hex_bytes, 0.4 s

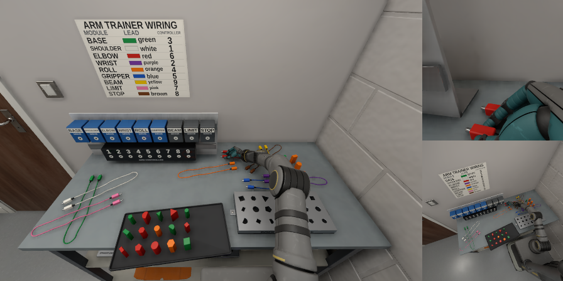R 82 657 662, -79 61 6, 8 0 100, 2, tips 14 29 104, 13 50 105, 5 37 55. Base. Camera 667, 0 63 77, 100 0 0

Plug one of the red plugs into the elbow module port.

A406E55CF93A907722FE58008008008017E98098008007F3800800800
